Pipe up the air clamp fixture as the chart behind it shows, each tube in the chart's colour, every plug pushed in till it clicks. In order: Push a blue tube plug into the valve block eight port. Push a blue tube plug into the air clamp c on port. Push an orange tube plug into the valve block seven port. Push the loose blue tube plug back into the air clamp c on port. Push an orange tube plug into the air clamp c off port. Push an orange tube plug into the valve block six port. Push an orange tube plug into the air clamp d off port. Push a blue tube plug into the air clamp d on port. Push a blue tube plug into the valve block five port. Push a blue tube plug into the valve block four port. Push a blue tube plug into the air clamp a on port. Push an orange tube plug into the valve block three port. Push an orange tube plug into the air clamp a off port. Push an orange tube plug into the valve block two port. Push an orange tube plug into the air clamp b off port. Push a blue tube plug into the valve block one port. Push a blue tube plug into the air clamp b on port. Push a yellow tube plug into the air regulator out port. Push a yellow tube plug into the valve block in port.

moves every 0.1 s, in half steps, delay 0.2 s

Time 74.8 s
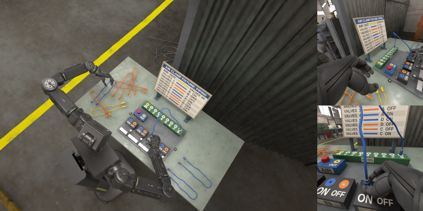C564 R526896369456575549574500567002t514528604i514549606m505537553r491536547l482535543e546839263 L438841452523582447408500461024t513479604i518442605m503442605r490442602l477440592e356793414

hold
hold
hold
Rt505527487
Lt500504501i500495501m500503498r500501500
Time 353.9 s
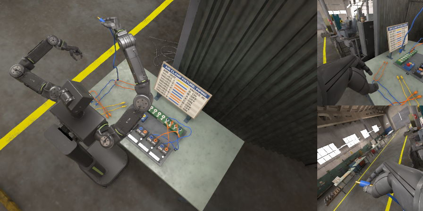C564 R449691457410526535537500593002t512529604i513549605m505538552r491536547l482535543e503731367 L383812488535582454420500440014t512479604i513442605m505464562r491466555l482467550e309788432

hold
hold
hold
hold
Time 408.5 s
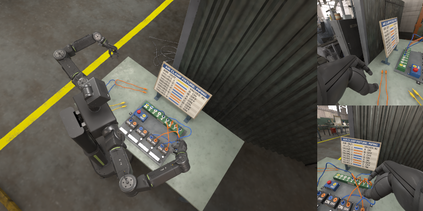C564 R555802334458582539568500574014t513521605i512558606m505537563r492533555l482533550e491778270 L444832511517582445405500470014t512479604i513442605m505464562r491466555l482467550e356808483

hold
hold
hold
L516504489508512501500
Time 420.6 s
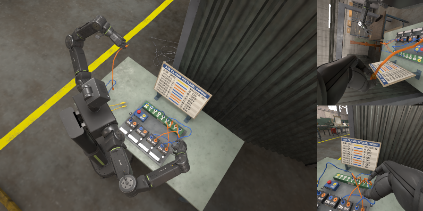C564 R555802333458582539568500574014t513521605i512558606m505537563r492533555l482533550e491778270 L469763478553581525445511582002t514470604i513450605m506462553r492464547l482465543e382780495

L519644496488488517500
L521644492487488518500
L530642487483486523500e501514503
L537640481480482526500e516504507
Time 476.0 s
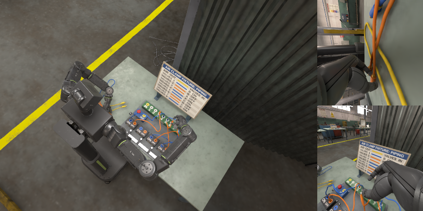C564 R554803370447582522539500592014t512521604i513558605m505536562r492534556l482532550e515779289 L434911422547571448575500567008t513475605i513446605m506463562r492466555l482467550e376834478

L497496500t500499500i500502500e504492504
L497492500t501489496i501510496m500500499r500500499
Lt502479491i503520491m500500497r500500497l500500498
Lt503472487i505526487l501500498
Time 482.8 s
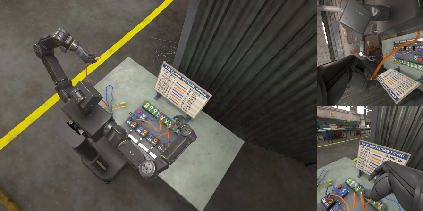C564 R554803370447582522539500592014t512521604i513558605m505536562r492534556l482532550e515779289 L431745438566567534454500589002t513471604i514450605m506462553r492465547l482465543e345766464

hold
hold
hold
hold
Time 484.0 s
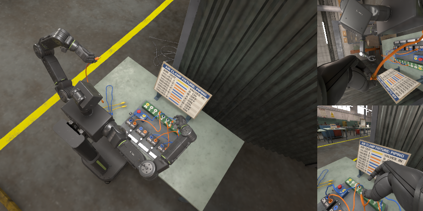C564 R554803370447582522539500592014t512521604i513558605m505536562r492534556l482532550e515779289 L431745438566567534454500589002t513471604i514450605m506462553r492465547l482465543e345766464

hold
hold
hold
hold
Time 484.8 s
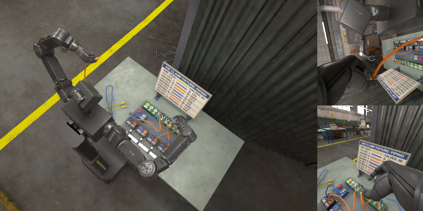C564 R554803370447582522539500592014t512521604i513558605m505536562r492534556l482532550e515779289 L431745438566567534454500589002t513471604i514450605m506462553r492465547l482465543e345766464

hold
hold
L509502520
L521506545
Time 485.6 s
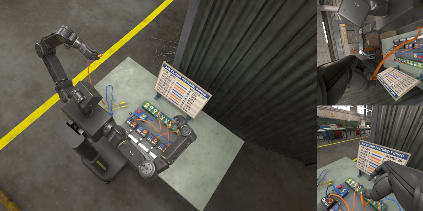C564 R553803370447582522539500592014t512521604i513558605m505536562r492534556l482532550e515779289 L435746446567567534455500589002t513471604i514450605m506462553r492465547l482465543e347767466

L566518631499498499500e552504527
L566520628499498499500e557502527
L566528626497494500500e559502525
L565542620497488503500e560502524
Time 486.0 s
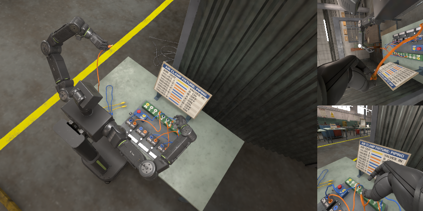C564 R554803370447582522539500592014t512521604i513558605m505536562r492534556l482532550e515779289 L447749467567567533454502589002t513471604i514450605m506462553r492465547l482465543e354768470

L562568600496478510500e546508519
L557594576495470517500e530512515
L545618543494462521500e510514510
L533632515492456526500e494516506
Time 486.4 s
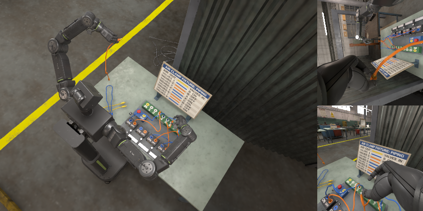C564 R554803370447582522539500592014t512521604i513558605m505536562r492534556l482532550e515779289 L458757487562570535448503585002t513471604i514450605m506462553r492465547l482465543e363768474

L523640497489452526500e492512503
L519642485485450527500e497506503
L521644481482452527500e510502504
L523644478478454526500e524500506
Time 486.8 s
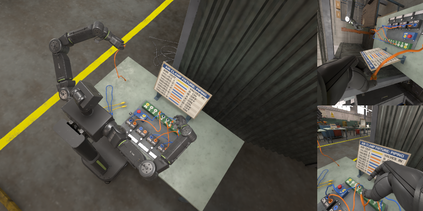C564 R554803370447582522539500592014t512521604i513558605m505536562r492534556l482532550e515779289 L463776491544579544431498572002t513471604i514450605m506462553r492465547l482465543e364771476

L530642474474456525500e541500509
L536638471468458525500e555502511
L543634466462462522500e568508515
L549630463457464520500e577518518
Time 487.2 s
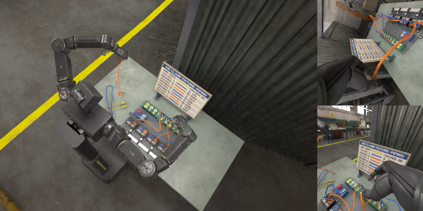C564 R554803370447582522539500592014t512521604i513558605m505536562r492534556l482532550e515779289 L468804487516590541413493549002t513471604i514450605m506462553r492465547l482465543e367771476

L554626458451468517500e584530519
L558624456448472514500e587542519
L561624453447474513500
L561624453447474510500
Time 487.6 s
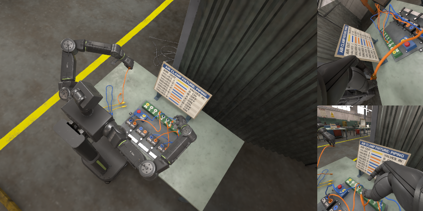C564 R554803370447582522539500592014t512521604i513558605m505536562r492534556l482532550e515779289 L476826480498598518406492532002t513471604i514450605m506462553r492465547l482465543e379773479

L561624453445474509500
L561624453445474506500e574594509
L561624453445472503500e568602504
L562622452445472500500e562616498
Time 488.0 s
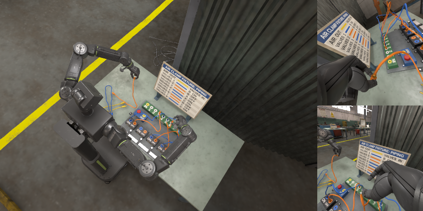C564 R554803370447582522539500592014t512521604i513558605m505536562r492534556l482532550e515779289 L486846471490599487402493520002t513471604i514450605m506462553r492465547l482465543e393784482

L568616446445470497500e561618488
L573610440448470494500
L580596433452466490500
L587584425457464487500
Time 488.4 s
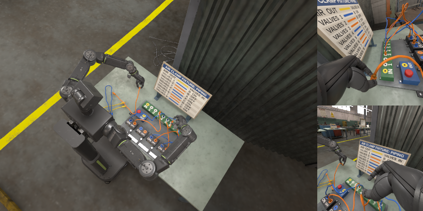C564 R554803370447582522539500592014t512521604i513558605m505536562r492534556l482532550e515779289 L497866462494589456400496506002t513471604i514450605m506462553r492465547l482465543e405801482

L595568420461462485500
L597554415467464483500e561586447
L593542417473470485500e562570443
L584534423481478488500
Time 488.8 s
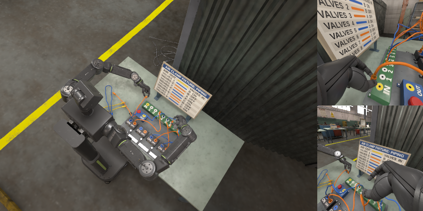C564 R554803370447582522539500592014t512521604i513558605m505536562r492534556l482532550e515779289 L513880449509576435401500487002t513471604i514450605m506462553r492465547l482465543e415819476

L570528432491490495500
L556522438499500499500
L542514449503508503500
L530508462506510503500
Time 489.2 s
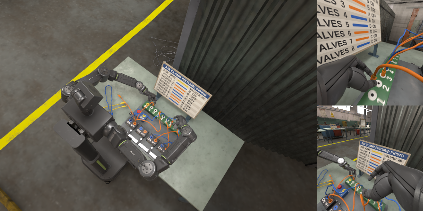C564 R554803370447582522539500592014t512521604i513558605m505536562r492534556l482532550e515779289 L527886436519568429403503477002t512471604i514450605m506462553r492465547l482465543e425830467

L516504477506508503500
Lt506474488r500499500
hold
hold
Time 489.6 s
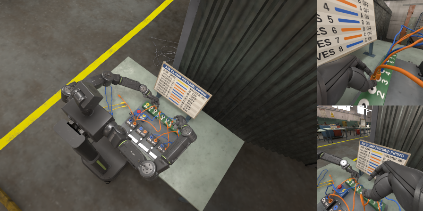C564 R554803370447582522539500592014t512521604i513558605m505536562r492534556l482532550e515779289 L532888430514570430402502482002t512471604i514450605m506462553r492465547l482465543e433832459

hold
hold
hold
hold
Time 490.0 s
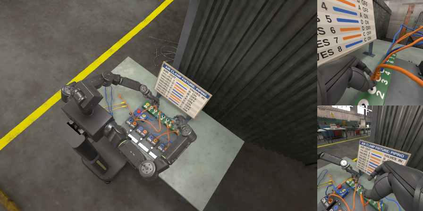C564 R554803370447582522539500592014t512521604i513558605m505536562r492534556l482532550e515779289 L532888430514571430402502482002t513471604i514450605m506462553r492464547l482465542e433831459

L496496499
hold
hold
hold
hold
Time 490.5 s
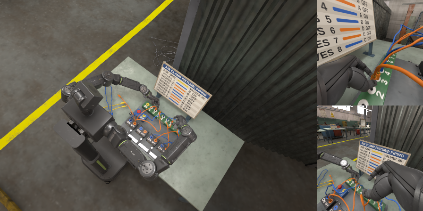C564 R554803370447582522539500592014t512521604i513558605m505536562r492534556l482532550e515779289 L532888430514571430402502482002t513471604i514450605m506462553r492464547l482465542e433831459

hold
hold
hold
hold
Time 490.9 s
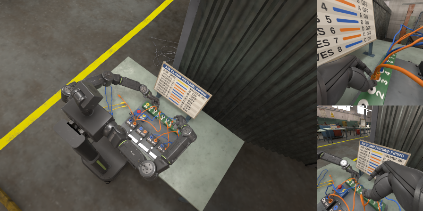C564 R554803370447582522539500592014t512521604i513558605m505536562r492534556l482532550e515779289 L532888430514571430402502482002t513471604i514450605m506462553r492464547l482465542e433831459

hold
hold
hold
hold
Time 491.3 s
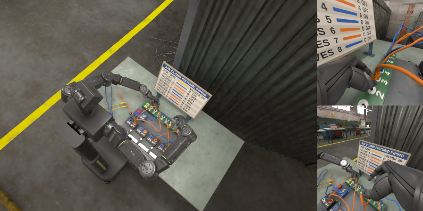C564 R554803370447582522539500592014t512521604i513558605m505536562r492534556l482532550e515779289 L532888430514571430402502482002t513471604i514450605m506462553r492464547l482465542e433831459

hold
hold
hold
hold
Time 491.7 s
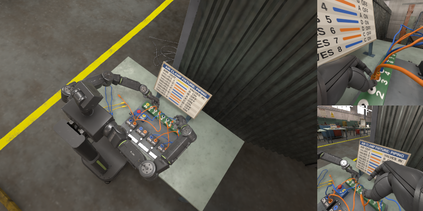C564 R554803370447582522539500592014t512521604i513558605m505536562r492534556l482532550e515779289 L532888430514571430402502482002t513471604i514450605m506462553r492464547l482465542e433831459

hold
hold
hold
hold
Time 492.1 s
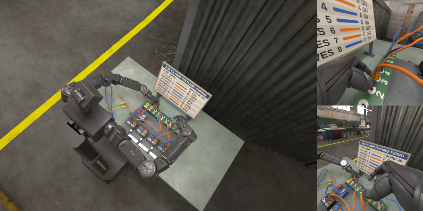C564 R554803370447582522539500592014t512521604i513558605m505536562r492534556l482532550e515779289 L532888430514571430402502482002t514471604i514450605m506462553r492464547l482465542e433831459

hold
hold
hold
hold
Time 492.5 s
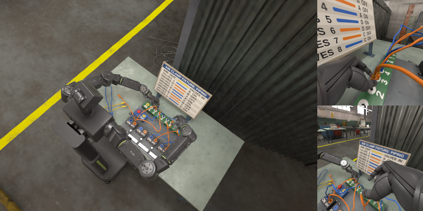C564 R554803370447582522539500592014t512521604i513558605m505536562r492534556l482532550e515779289 L532888430514571430402502482002t514471604i514450605m506462553r492464547l482465542e433831459

hold
hold
hold
hold
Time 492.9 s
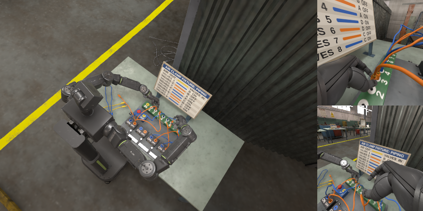C564 R554803370447582522539500592014t512521604i513558605m505536562r492534556l482532550e515779289 L532888430514571430402502482002t514471604i514450605m506462553r492464547l482465542e433831459

hold
hold
hold
hold
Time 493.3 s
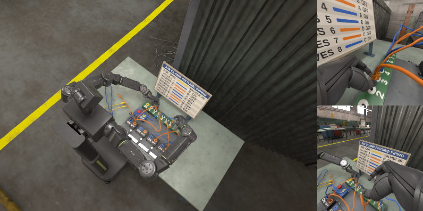C564 R554803370447582522539500592014t512521604i513558605m505536562r492534556l482532550e515779289 L532888430514571430402502482002t514471604i514450605m506462553r492464547l482465542e433831459

hold
hold
hold
hold
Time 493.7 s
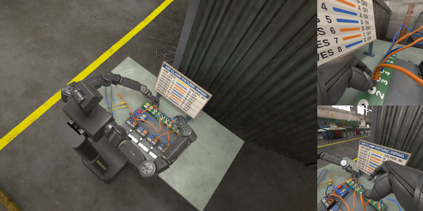C564 R554803370447582522539500592014t512521604i513558605m505536562r492534556l482532550e515779289 L532888430514571430402502482002t514471604i514450605m506462553r492464547l482465542e433831459

hold
hold
hold
hold
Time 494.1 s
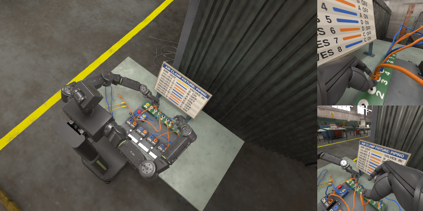C564 R554803370447582522539500592014t512521604i513558605m505536562r492534556l482532550e515779289 L532888430514571430402502482002t514471604i514450605m506462553r492464547l482465542e433831459

hold
hold
hold
hold
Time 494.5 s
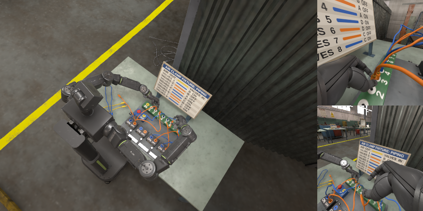C564 R554803370447582522539500592014t512521604i513558605m505536562r492534556l482532550e515779289 L532888430514571430402502482002t514471604i514450605m506462553r492464547l482465542e433831459

hold
hold
hold
hold
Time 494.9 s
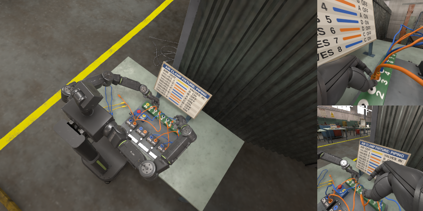C564 R554803370447582522539500592014t512521604i513558605m505536562r492534556l482532550e515779289 L532888430514571430402502482002t514471604i514450605m506462553r492464547l482465542e433831459

hold
hold
hold
hold
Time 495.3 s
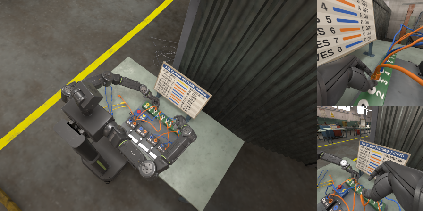C564 R554803370447582522539500592014t512521604i513558605m505536562r492534556l482532550e515779289 L532888430514571430402502482002t514471604i514450605m506462553r492464547l482465542e433831459

hold
hold
hold
hold
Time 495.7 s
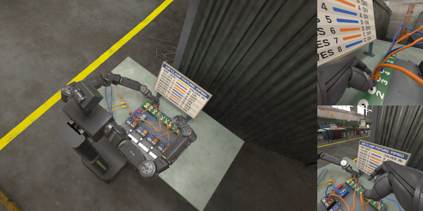C564 R554803370447582522539500592014t512521604i513558605m505536562r492534556l482532550e515779289 L532888430514571430402502482002t514471604i514450605m506462553r492464547l482465542e433831459

hold
Lt503474488i505526486
hold
hold
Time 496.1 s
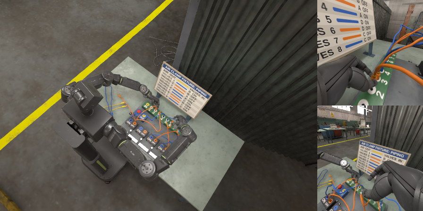C564 R554803370447582522539500592014t512521604i513558605m505536562r492534556l482532550e515779289 L532888430514571430402502482002t514471604i514450605m506462553r492464547l482465542e433831459

hold
hold
hold
hold
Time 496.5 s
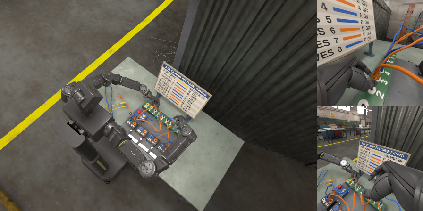C564 R554803370447582522539500592014t512521604i513558605m505536562r492534556l482532550e515779289 L532888430514571430402502482002t514471604i513450605m506462553r492464547l482465542e433831459

hold
hold
hold
hold
hold
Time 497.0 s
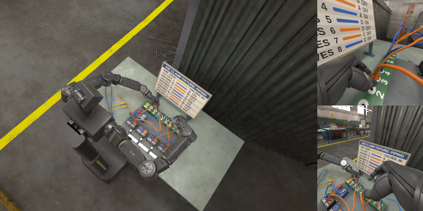C564 R554803370447582522539500592014t512521604i513558605m505536562r492534556l482532550e515779289 L532888430514571430402502482002t514471604i513450605m506462553r492464547l482465542e433831459

hold
hold
hold
hold
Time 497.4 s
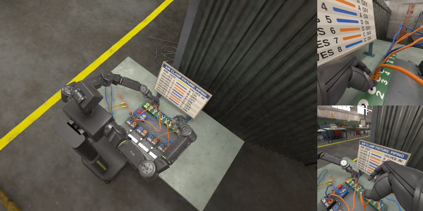C564 R554803370447582522539500592014t512521604i513558605m505536562r492534556l482532550e515779289 L532888430514571430402502482002t514471604i513451605m506462553r492464547l482465542e433831459

hold
hold
hold
hold
hold
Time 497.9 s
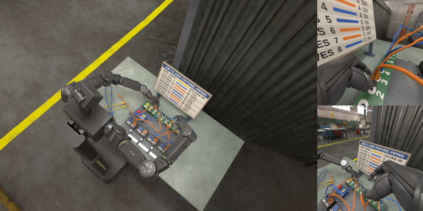C564 R554803370447582522539500592014t512521604i513558605m505536562r492534556l482532550e515779289 L532888430514571430402502482002t514471604i513451605m506462553r492464547l482465542e433831459

hold
hold
Lt502474488
hold
hold
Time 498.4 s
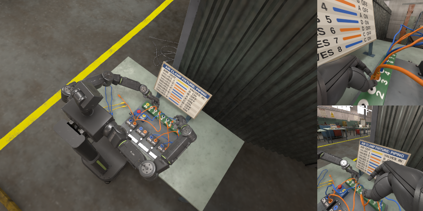C564 R554803370447582522539500592014t512521604i513558605m505536562r492534556l482532550e515779289 L532888430514571430402502482002t514471604i513451605m506462553r492464547l482465542e433831459

hold
hold
hold
hold
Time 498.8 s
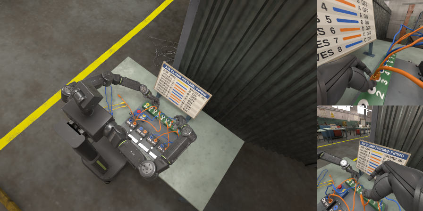C564 R554803370447582522539500592014t512521604i513558605m505536562r492534556l482532550e515779289 L532888430514571430402502482002t511471604i513450605m506462553r492464547l482465542e433831459

Lt506474488
hold
hold
hold
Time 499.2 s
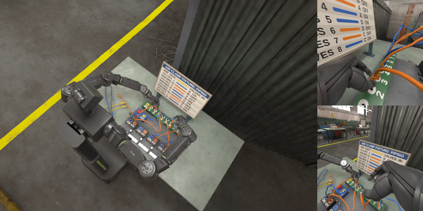C564 R554803370447582522539500592014t512521604i513558605m505536562r492534556l482532550e515779289 L532888430514571430402502482002t510471604i513451605m506462553r492464547l482465542e433831459

hold
hold
Lt507474488i505525487
hold
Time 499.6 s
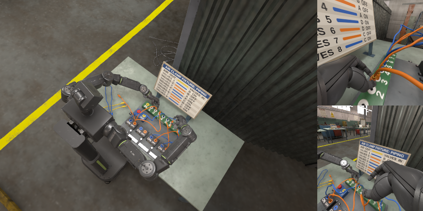C564 R554803370447582522539500592014t512521604i513558605m505536562r492534556l482532550e515779289 L532888430514571430402502482002t511471604i513451605m506462553r492464547l482465542e433831459

hold
hold
hold
hold
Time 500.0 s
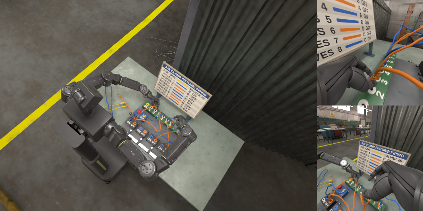C564 R554803370447582522539500592014t512521604i513558605m505536562r492534556l482532550e515779289 L532888430514571430402502482002t511471604i514451605m506462553r492464547l482465542e433831459

hold
hold
hold
hold
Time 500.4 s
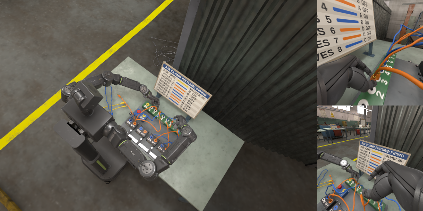C564 R554803370447582522539500592014t512521604i513558605m505536562r492534556l482532550e515779289 L532888430514571430402502482002t512471604i514451605m506462553r492464547l482465542e433831459

hold
hold
hold
Lt507473487
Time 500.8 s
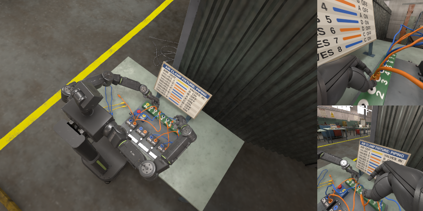C564 R554803370447582522539500592014t512521604i513558605m505536562r492534556l482532550e515779289 L532888430514571430402502482002t512471604i514451605m506462553r492464547l482465542e433831459

hold
hold
L494508497
L491518495
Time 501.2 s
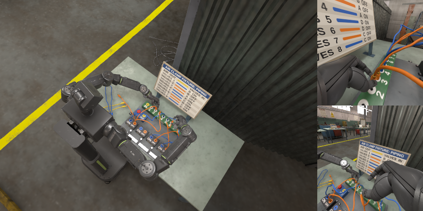C564 R554803370447582522539500592014t512521604i513558605m505536562r492534556l482532550e515779289 L532888430514571430402502482002t513471604i514451605m506462553r492464547l482465542e433831459

L493520493t503474488
L494514494
L496508496
L496506499
